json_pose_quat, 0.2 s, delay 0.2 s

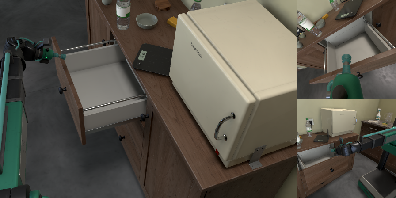R 740 -187 859, 13 -89 -44, -97 -4 -22, 40. Camera -373 -189 1794, 65 -21 -73, -24 -97 7
{"arm": {"position": [0.740, -0.187, 0.859], "rotation": [0.291, 0.569, -0.630, 0.440], "gripper": 0.040}}

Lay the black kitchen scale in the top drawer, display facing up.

{"arm": {"position": [0.710, -0.255, 0.884], "rotation": [0.236, 0.605, -0.671, 0.358]}}
